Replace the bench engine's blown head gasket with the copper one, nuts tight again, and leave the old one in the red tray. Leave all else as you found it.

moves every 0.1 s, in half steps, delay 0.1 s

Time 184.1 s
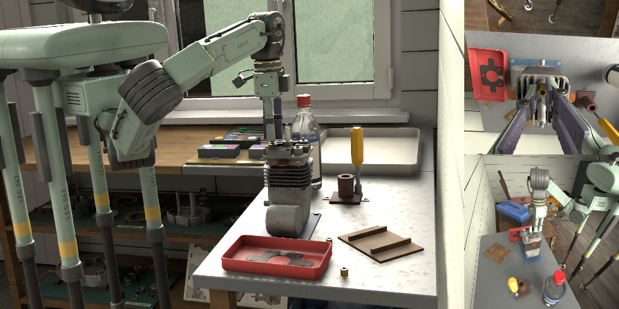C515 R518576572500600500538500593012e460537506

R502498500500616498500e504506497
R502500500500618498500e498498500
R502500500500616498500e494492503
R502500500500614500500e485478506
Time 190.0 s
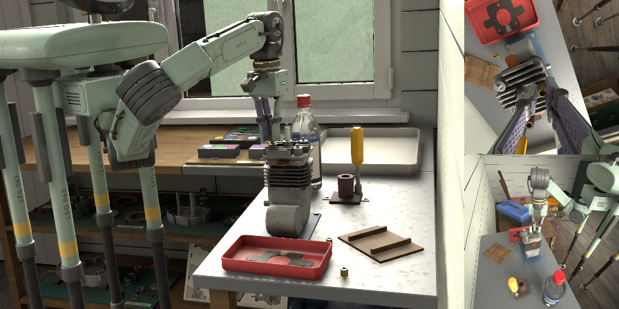C515 R518576571501600500432500574013e459537506

R496500501500558502500e500498500
R496500501500544500500e508510499
R498500500500540500500
R498500500500540502500
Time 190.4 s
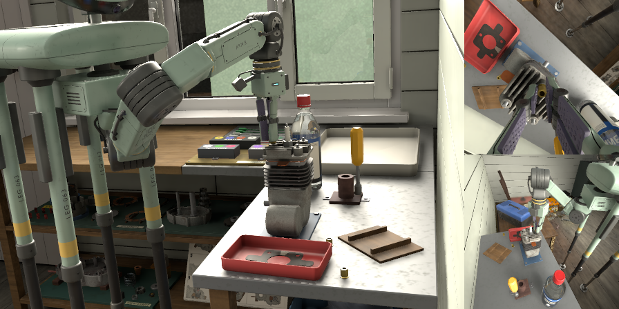C515 R517576571501600500469500595013e459537506

R498500500500544502500e498496502
R498500500500570500500e508510497
R498500502500596500500e506506499
R499500504500612500500e500496502
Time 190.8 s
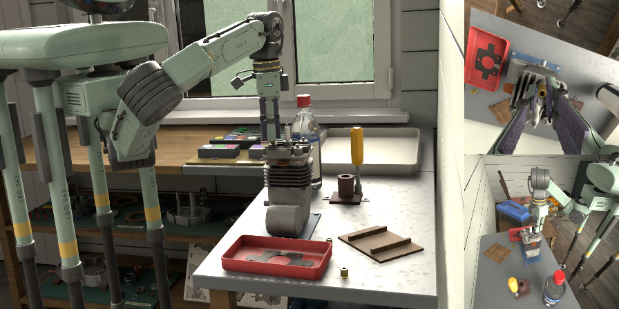C515 R517576572501600500510500600013e459537506

R499500504500616500500e502498502
R501500504500616500500e508506499
R501500504502616500500e506504501
R503500504502618500500e500496502
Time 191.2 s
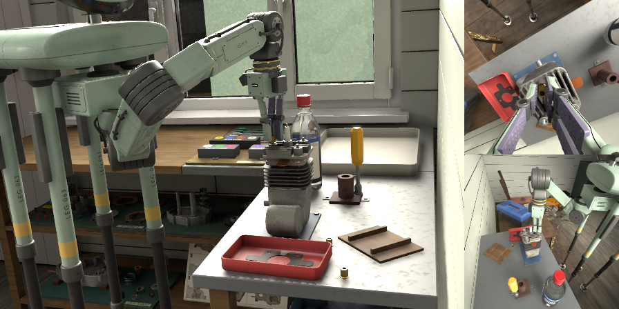C515 R518576572500600499581500559013e460537506

R502500502502614500500e497492505
R504500501500614500500
R504500501500610500500e487478508
R504500501500570500500e498496500
